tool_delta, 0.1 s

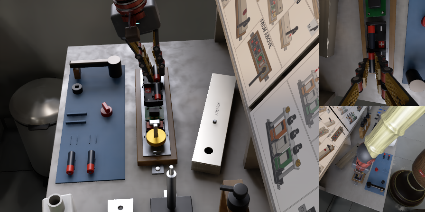R -24 659 752, 23 97 1, -97 23 -5, 13. Camera 707, -1 72 69, 100 2 0

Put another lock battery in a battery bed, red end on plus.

R500500501500500500510
